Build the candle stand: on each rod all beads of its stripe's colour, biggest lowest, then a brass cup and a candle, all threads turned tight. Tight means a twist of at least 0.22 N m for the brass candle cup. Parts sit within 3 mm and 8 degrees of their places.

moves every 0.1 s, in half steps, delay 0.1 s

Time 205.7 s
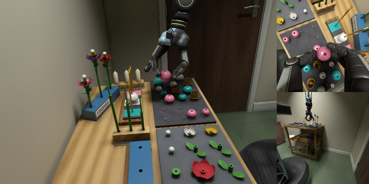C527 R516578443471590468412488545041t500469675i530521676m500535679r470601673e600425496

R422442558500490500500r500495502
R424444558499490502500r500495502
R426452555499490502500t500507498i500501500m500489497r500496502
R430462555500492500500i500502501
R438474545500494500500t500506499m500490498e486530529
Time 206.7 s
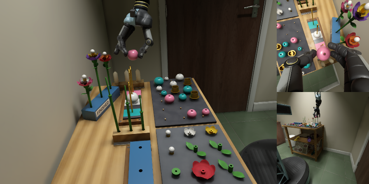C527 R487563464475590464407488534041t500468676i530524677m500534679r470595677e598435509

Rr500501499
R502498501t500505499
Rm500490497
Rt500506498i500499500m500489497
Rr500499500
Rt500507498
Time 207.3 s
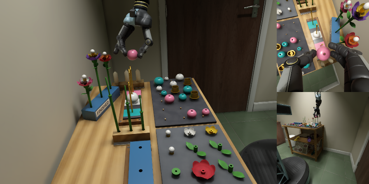C527 R487563464475590464407488535041t500468676i530524677m500533678r470594676e598435509

Rt500508498i500499500
Ri500498500m500488498
R498500499
R496500494m500488497
R495502484t500507498i500501500m500490497
R489504472t500506498
R486508466t500505499i500502500m500491498
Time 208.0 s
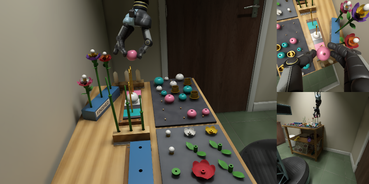C527 R486563462475590464407488535041t500468676i530523677m500533679r470594676e596435508

R486510469m500490498
R490512479t500507498i500500499m500489497
R496514489t500508498i500499500m500488497
R499520497t500509498i500498500
R500532500t500510498i500498500m500487497
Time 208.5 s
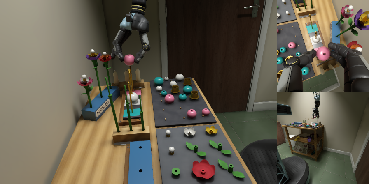C527 R484567456475590464407488535041t500468676i530524676m500533678r470594676e592437505

R500544500
R500566500t500508498m500488498
R502582501t500507498i500501500m500489497
R500594500t500506498m500490497
R500594500t500505499i500502501m500491498
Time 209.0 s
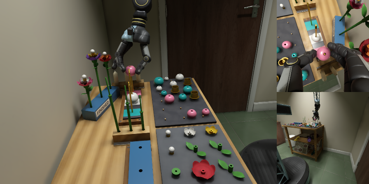C527 R484583456475590464407488534041t500469676i530522676m500534679r470594676e585447507

R501580498t500505499
R502564501t500506498m500489497
R502540501502500501500i500500499
R502520501
R500504500
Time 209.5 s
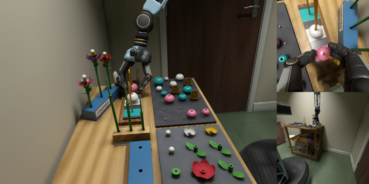C527 R484600456475590464407488534041t500468676i530524677m500533678r470594676e579456508

R500500500t500510498i500498500m500487497
Rt500512497i500496499m500485497
Ri500496499
Rt500509498i500498500m500488498
Rt500502499i500501500m500496499
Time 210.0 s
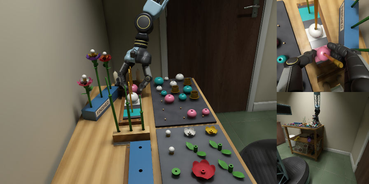C527 R484601456475590464407487534041t500469676i530520676m500534679r470594676e579456508

R500498500t500499500i500503501m500499500
R500488500t500498500m500500499
R500472500i500503500m500500499
R500446500t500499500i500503500m500501500e522470504
R504426502t500497500i500505500m500503500r500502499e532458503
R512426508498506499500t500493500i500511501m500506500r500511495
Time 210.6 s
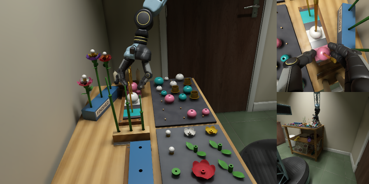C527 R484593456474590464407487534045t500467676i530524676m500536678r470594676e583450508

R521440512496514500500t500491500i500514501m500508500r500516491
R533466523493522501500i500512501m500505500r500520488
R546490534491528500500m500502500r500518488
R553506537491534500500m500499500r500514490
R556510536490536502500m500498500
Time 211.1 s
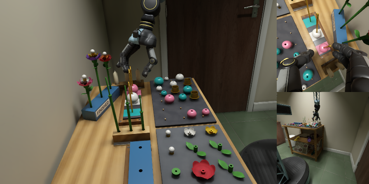C527 R492582462468588465415489551060t500458676i530539677m500542678r470618662e594440511

R556512536492536503500r500504497
R557512539492534503500r500502498
R556514536492534503500
R554514536491534505500
R550518534491532505500
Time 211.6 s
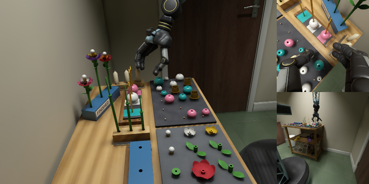C527 R506586472455584471436492577059t500458676i530540677m500541678r470624657e605436518

R544524528494526504500
R530532520496518503500
R517536511497512501500
R507532504
R504522502
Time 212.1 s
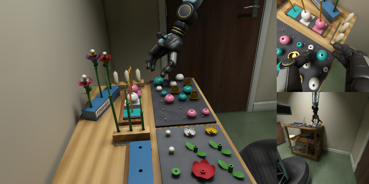C527 R514593478448582476452495588059t500458676i530540677m500541678r470624657e608441525

hold
R500504500
hold
hold
hold
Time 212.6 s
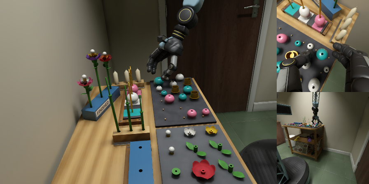C527 R514595478448582476452495587059t500458676i530540677m500541678r470624657e607442525

R501518498t500503500i500497501m500496500
R501538498t500507500i500494501m500493500
R500544500t500510500i500491500m500490500
R502536501t500501500i500499500m500498500
R502520501t500506499i500495499m500495499r500497503
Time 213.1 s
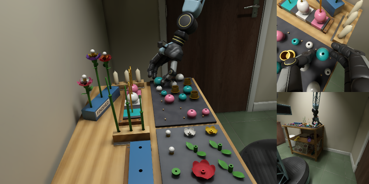C527 R515603477448582476452495587045t500465676i530533678m500533678r470624657e603449528

Rt500502500i500497500m500497500r500501500
Rt500505500i500495500m500495500
R500500500t500502500i500499500m500498500r500500499
Rt500507498i500496499m500494498r500497503
Rt500512497i500493498m500489497r500494505
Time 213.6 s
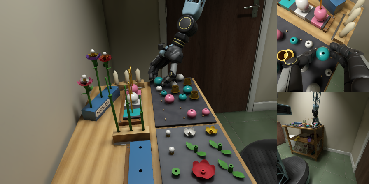C527 R515604477448582476452495587043t500466676i530529678m500533678r470621660e603449529

R500494500t500513496i500493498r500492506
R500486500t500513496i500493498m500486496r500491507
R498468495500506500500t500513497m500485496r500492506
R497452487500510500500t500512497m500484496r500492505
R492440467500516500500
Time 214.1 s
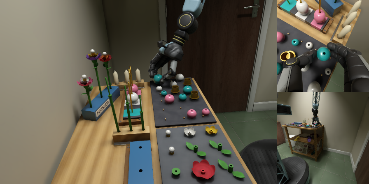C527 R514598477447582478455495589041t500469675i530521675m500534678r470610669e604443525

R485438448500524500500t500511497m500483496r500495503
R477440429502528501500r500493504e471432392
R475446414502528501500e471444396
R473448411500528500500e474456404
R473450411500528500500t500510497m500484496r500497501e477466411
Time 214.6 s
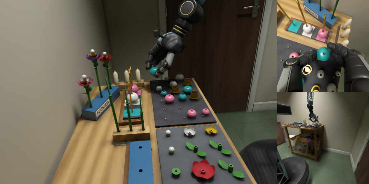C527 R509583459443582491477495597041t500469675i530520675m500534679r470601674e598428500

R473450411500528500500e481474421
R474452409500528500500t500510498r500497501e482482433
R474452409501528498500r500496502e482482424
R472450408501528498500
R473450406500528500500t500509497i500501500
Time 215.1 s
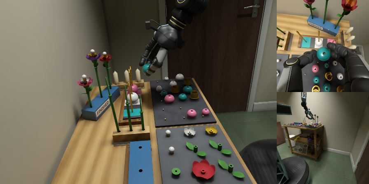C527 R502570435443582506503495600041t500469675i530520675m500534679r470596676e594422479

R472456408502528501500t500509498i500501501m500486497
R475468416502528501500t500508498
R477482424500524500500i500501501e467518450
R483492440500518500500t500507498
R487496462500510500500i500501500m500487497
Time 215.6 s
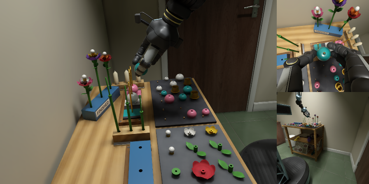C527 R496563414446582519525494597041t500469676i530522676m500534679r470595677e587424463

R493500479500506500500
R496500489i500501500
Rm500486497
hold
hold
hold
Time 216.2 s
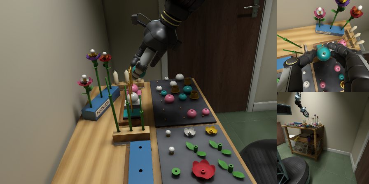C527 R495563411446582520528494596041t500469676i530523676m500534679r470595677e585425460

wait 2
R492500503
R482502505
R467506508
R458508513
R461510512
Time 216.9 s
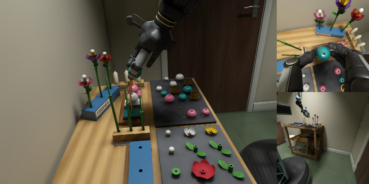C527 R489564413447582520528494596041t500469676i530523676m500534679r470595677e583428461

R471512510
R485514504
R495520502
R498528499
R500540500
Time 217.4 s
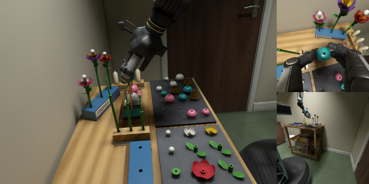C527 R485569414447582520528494596041t500469676i530523676m500534679r470595677e578432462

R501560498
R502580501
R502596501
R500598500e450568498
R501586498e455564500
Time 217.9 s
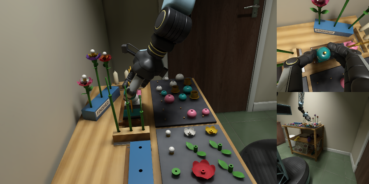C527 R485590414447582520528494596041t500469676i530523676m500534679r470595677e568445460

R502568501
R502544501
R502522501
R500506500
hold
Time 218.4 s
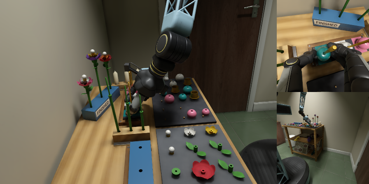C527 R485601414446582520528494596041t500469676i530523676m500534679r470595677e563453460

hold
Rt500504499m500493498
R503500499500502500500t500499500m500499500
R507494499i500501500m500501500
R516486499500500500500
R533476501t500499500i500502500m500501500
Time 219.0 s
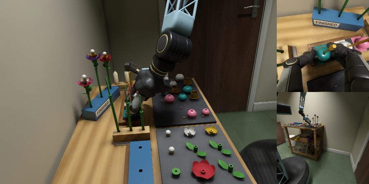C527 R486600414447582521528494596044t500467676i530523676m500535679r470595677e563452459

R548470506i500502500
R560474523500504500500t500495500i500508501m500505500r500507497
R565480545500508500500t500494500i500511501r500517491
R565488568500510500500i500510501m500502499r500521487
R560490581501510498500i500507501m500499499r500518487
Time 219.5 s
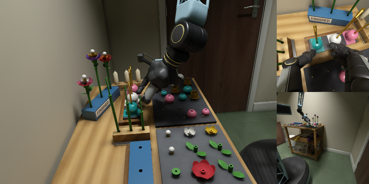C527 R500594420447582522531495595052t500463676i530532677m500539679r470606671e571442464

R558492587501510498500r500513489e532472547
R557492588501510498500m500499500r500509493
R557492588500512500500r500506495
R557492588500512500500
R559492589500512500500
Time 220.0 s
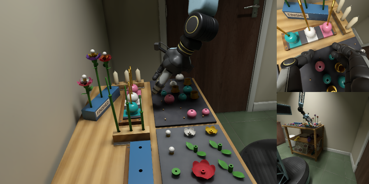C527 R515592443449582527540495591052t500461676i530536678m500537678r470624658e580434476

R559494589501512498500r500503497
R557492588501512498500
R555492587501510498500e542480545
R557492588500510500500
R558494587500512500500
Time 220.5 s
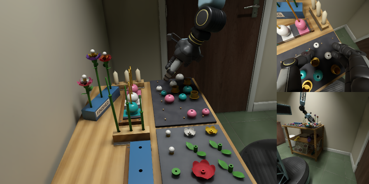C527 R530590467452582532549494587052t500461676i530536678m500537678r470622660e591428488

R551500577500510500500r500504496
R542510563501508498500
R529522545501506498500
R516528526
R508528511
